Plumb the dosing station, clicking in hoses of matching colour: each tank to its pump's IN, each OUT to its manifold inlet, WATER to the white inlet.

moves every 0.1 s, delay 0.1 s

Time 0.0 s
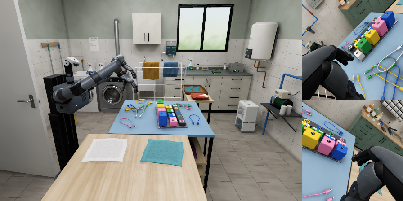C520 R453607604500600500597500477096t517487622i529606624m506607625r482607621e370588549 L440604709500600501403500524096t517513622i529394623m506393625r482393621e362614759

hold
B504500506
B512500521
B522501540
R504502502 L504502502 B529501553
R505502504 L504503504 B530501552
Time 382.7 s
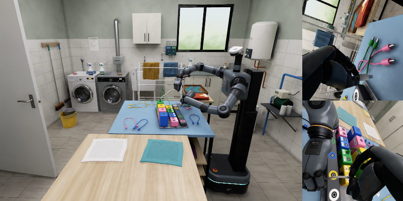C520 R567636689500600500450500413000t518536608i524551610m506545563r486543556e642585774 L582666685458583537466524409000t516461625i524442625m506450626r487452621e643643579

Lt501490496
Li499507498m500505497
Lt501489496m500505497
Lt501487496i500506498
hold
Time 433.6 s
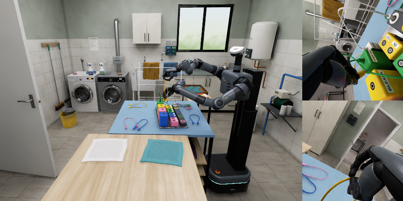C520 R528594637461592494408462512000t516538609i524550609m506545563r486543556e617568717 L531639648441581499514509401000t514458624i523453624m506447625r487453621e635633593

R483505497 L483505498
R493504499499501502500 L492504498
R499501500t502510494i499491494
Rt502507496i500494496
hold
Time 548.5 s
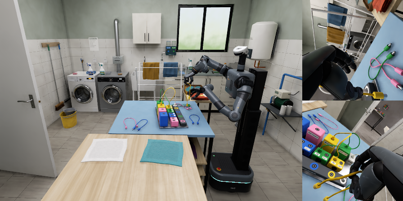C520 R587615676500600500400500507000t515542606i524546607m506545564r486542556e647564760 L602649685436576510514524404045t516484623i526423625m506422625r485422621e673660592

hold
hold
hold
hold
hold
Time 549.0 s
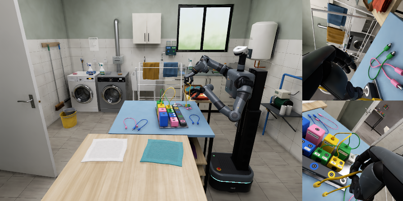C520 R587615676500600500400500507000t515542606i524546607m506545564r486542556e647564760 L602649685436576510514524404045t516484623i526423625m506422625r485422621e673660592

hold
hold
hold
hold
hold
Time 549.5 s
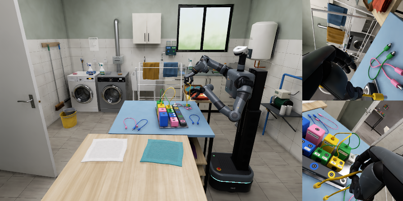C520 R587615676500600500400500507000t515542606i524546607m506545564r486542556e647564760 L602649685436576510514524404045t516484623i526423625m506422625r485422621e673660592

hold
hold
hold
hold
hold
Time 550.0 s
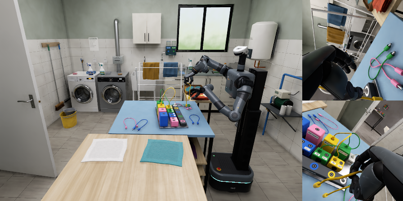C520 R587615676500600500400500507000t515542606i524546607m506545564r486542556e647564760 L602649685436576510514524404045t516484623i526423625m506422625r485422621e673660592

hold
hold
hold
hold
hold
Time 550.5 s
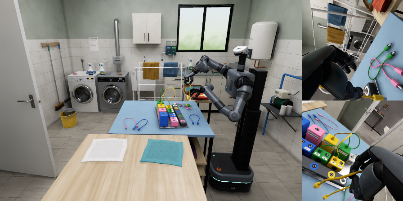C520 R587615676500600500400500507000t515542606i524546607m506545564r486542556e647564760 L602649685436576510514524404045t516484623i526423625m506422625r485422621e673660592

hold
hold
hold
hold
hold
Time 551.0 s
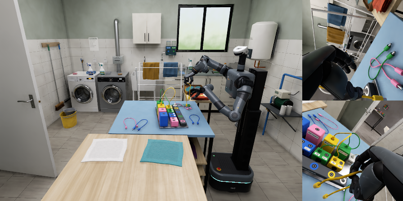C520 R587615676500600500400500507000t515542606i524546607m506545564r486542556e647564760 L602649685436576510514524404045t516484623i526423625m506422625r485422621e673660592

hold
hold
hold
hold
hold
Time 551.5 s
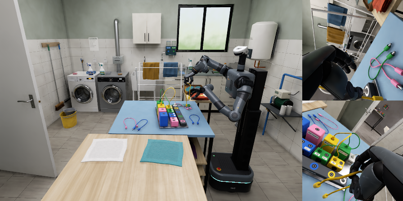C520 R587615676500600500400500507000t515542606i524546607m506545564r486542556e647564760 L602649685436576510514524404045t516484623i526423625m506422625r485422621e673660592

hold
hold
hold
hold
hold
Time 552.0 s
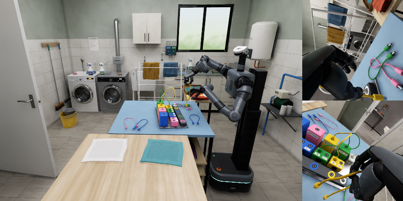C520 R587615676500600500400500507000t515542606i524546607m506545564r486542556e647564760 L602649685436576510514524404045t516484623i526423625m506422625r485422621e673660592

hold
hold
hold
hold
hold
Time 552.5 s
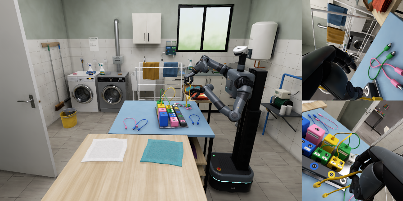C520 R587615676500600500400500507000t515542606i524546607m506545564r486542556e647564760 L602649685436576510514524404045t516484623i526423625m506422625r485422621e673660592

hold
hold
hold
hold
hold
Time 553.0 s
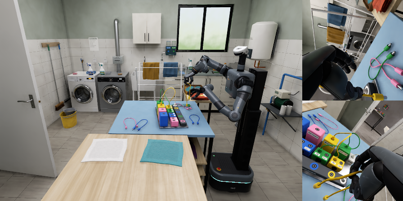C520 R587615676500600500400500507000t515542606i524546607m506545564r486542556e647564760 L602649685436576510514524404045t516484623i526423625m506422625r485422621e673660592

hold
hold
hold
hold
hold
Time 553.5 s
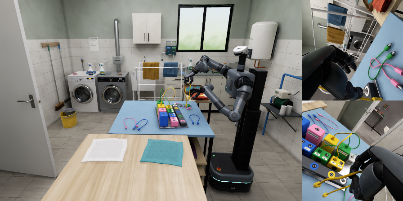C520 R587615676500600500400500507000t515542606i524546607m506545564r486542556e647564760 L602649685436576510514524404045t516484623i526423625m506422625r485422621e673660592

hold
hold
hold
hold
hold
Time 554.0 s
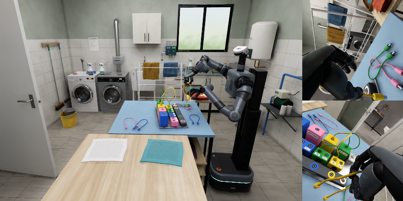C520 R587615676500600500400500507000t515542606i524546607m506545564r486542556e647564760 L602649685436576510514524404045t516484623i526423625m506422625r485422621e673660592

hold
hold
hold
hold
hold
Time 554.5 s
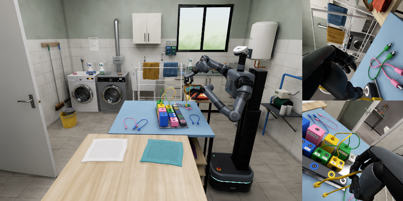C520 R587615676500600500400500507000t515542606i524546607m506545564r486542556e647564760 L602649685436576510514524404045t516484623i526423625m506422625r485422621e673660592

hold
hold
hold
hold
hold
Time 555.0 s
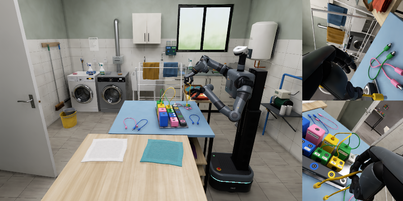C520 R587615676500600500400500507000t515542606i524546607m506545564r486542556e647564760 L602649685436576510514524404045t516484623i526423625m506422625r485422621e673660592

hold
hold
hold
hold
hold
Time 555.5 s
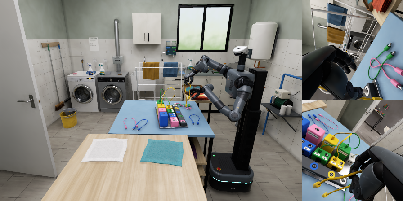C520 R587615676500600500400500507000t515542606i524546607m506545564r486542556e647564760 L602649685436576510514524404045t516484623i526423625m506422625r485422621e673660592

hold
hold
hold
hold
hold
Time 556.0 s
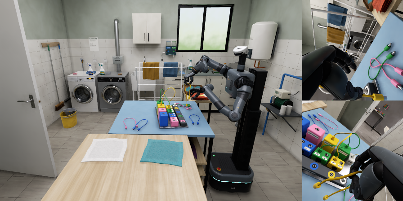C520 R587615676500600500400500507000t515542606i524546607m506545564r486542556e647564760 L602649685436576510514524404045t516484623i526423625m506422625r485422621e673660592

hold
hold
hold
hold
hold
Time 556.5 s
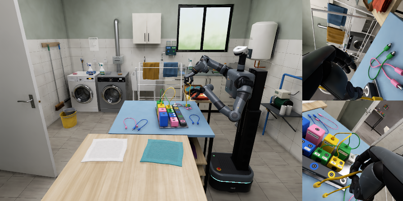C520 R587615676500600500400500507000t515542606i524546607m506545564r486542556e647564760 L602649685436576510514524404045t516484623i526423625m506422625r485422621e673660592

hold
hold
hold
hold
hold
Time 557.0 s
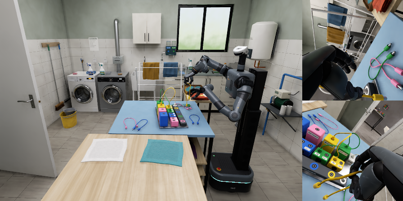C520 R587615676500600500400500507000t515542606i524546607m506545564r486542556e647564760 L602649685436576510514524404045t516484623i526423625m506422625r485422621e673660592

hold
hold
hold
hold
hold
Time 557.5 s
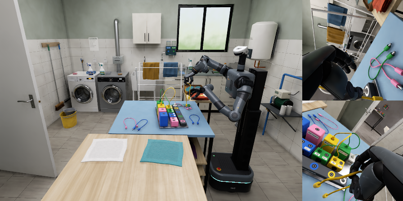C520 R587615676500600500400500507000t515542606i524546607m506545564r486542556e647564760 L602649685436576510514524404045t516484623i526423625m506422625r485422621e673660592

hold
hold
hold
hold
hold
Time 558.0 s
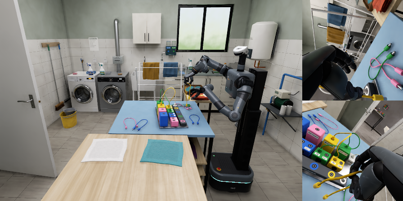C520 R587615676500600500400500507000t515542606i524546607m506545564r486542556e647564760 L602649685436576510514524404045t516484623i526423625m506422625r485422621e673660592

hold
hold
hold
hold
hold
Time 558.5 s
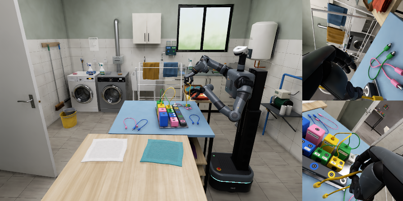C520 R587615676500600500400500507000t515542606i524546607m506545564r486542556e647564760 L602649685436576510514524404045t516484623i526423625m506422625r485422621e673660592

hold
hold
hold
hold
hold
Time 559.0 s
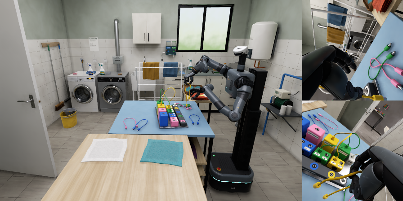C520 R587615676500600500400500507000t515542606i524546607m506545564r486542556e647564760 L602649685436576510514524404045t516484623i526423625m506422625r485422621e673660592

hold
hold
hold
hold
hold
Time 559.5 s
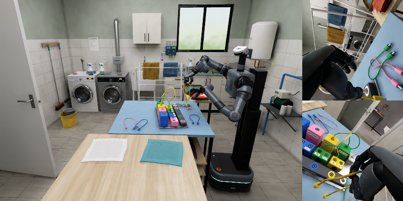C520 R587615676500600500400500507000t515542606i524546607m506545564r486542556e647564760 L602649685436576510514524404045t516484623i526423625m506422625r485422621e673660592

hold
hold
hold
hold
hold
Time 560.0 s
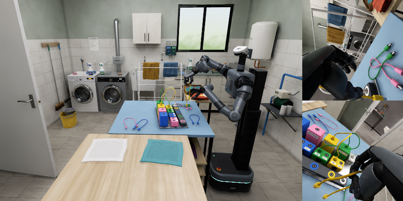C520 R587615676500600500400500507000t515542606i524546607m506545564r486542556e647564760 L602649685436576510514524404045t516484623i526423625m506422625r485422621e673660592

hold
hold
hold
hold
hold
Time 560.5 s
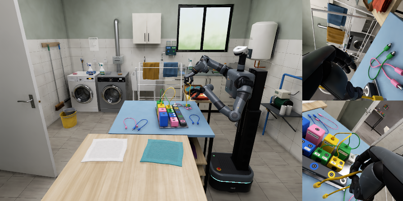C520 R587615676500600500400500507000t515542606i524546607m506545564r486542556e647564760 L602649685436576510514524404045t516484623i526423625m506422625r485422621e673660592

hold
hold
hold
hold
hold
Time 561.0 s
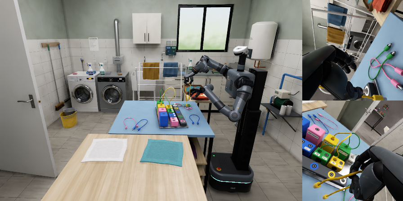C520 R587615676500600500400500507000t515542606i524546607m506545564r486542556e647564760 L602649685436576510514524404045t516484623i526423625m506422625r485422621e673660592

hold
hold
hold
hold
hold
hold
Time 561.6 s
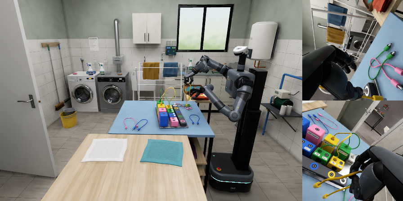C520 R587615676500600500400500507000t515542606i524546607m506545564r486542556e647564760 L602649685436576510514524404045t516484623i526423625m506422625r485422621e673660592

hold
hold
hold
hold
hold
hold
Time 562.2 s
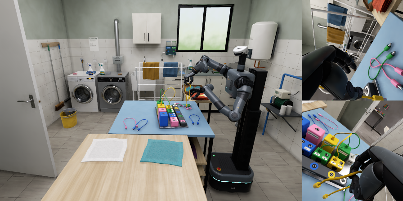C520 R587615676500600500400500507000t515542606i524546607m506545564r486542556e647564760 L602649685436576510514524404045t516484623i526423625m506422625r485422621e673660592

hold
hold
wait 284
L499509491500511502500
L497518482500521504500
L494521477501524505500
